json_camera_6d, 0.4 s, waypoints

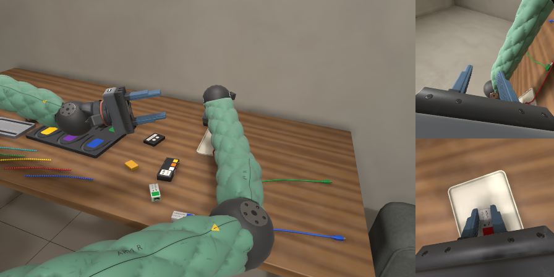R 53 -14 1086, 12 51 85, 94 20 -26, 24. L -122 -84 732, 99 -16 1, 13 86 49, 50. Camera 564, 5 -86 -51
{"right": {"position": [0.053, -0.014, 1.086], "rotation": [0.305, -0.833, 0.461, 0.945, 0.203, -0.257], "gripper": 0.024}, "left": {"position": [-0.122, -0.084, 0.732], "rotation": [0.091, 0.486, -0.869, 0.134, 0.859, 0.494], "gripper": 0.050}}

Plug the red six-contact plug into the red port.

{"right": {"position": [0.053, -0.015, 1.085], "rotation": [0.307, -0.836, 0.455, 0.944, 0.208, -0.254], "gripper": 0.071}, "left": {"position": [-0.121, -0.083, 0.732], "rotation": [0.086, 0.491, -0.867, 0.142, 0.855, 0.498], "gripper": 0.050}}
